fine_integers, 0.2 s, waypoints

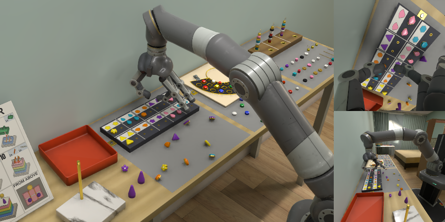R 677 -260 72, 2 3 -100, -100 -6 -2, 19, tips 0 -22 158, 30 125 157, 0 21 160, -30 124 157. Base. Camera 217 899 939, 27 -76 -59, -93 -36 5
67744,-26021,7235,-22673,21312,90,1942,0,-2218,15779,3034,12452,15716,0,2054,15990,-3035,12438,15697,0,0,0

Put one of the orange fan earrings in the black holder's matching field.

70890,-19446,5766,-21232,25715,-2092,2074,0,-2201,15784,3034,12439,15724,0,2097,16079,-3034,12416,15745,-4,0,-7
